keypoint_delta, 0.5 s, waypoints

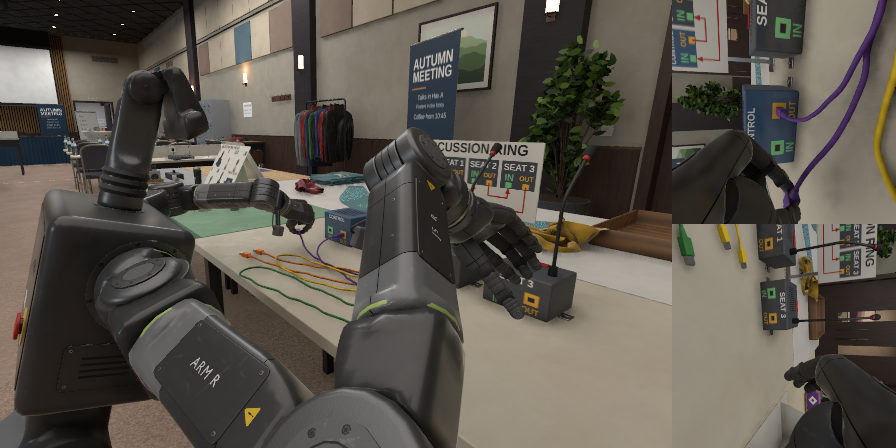R 228 199 451, 60 74 -29, 44 0 90, 96, tips 15 -12 123, 21 106 124, 4 106 125, -13 107 122, -28 104 102. L -112 310 1153, -15 70 70, -96 6 -27, 4, tips 13 -31 124, 17 -56 126, 7 -44 63, -10 -42 56, -22 -41 51. Base. Camera 365, 0 24 97, 100 0 0

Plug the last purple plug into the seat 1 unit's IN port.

R501500500498500500498500500t500500500 L490495498561502508554502493t503486496i502513495r500498499l500500499 B500500500
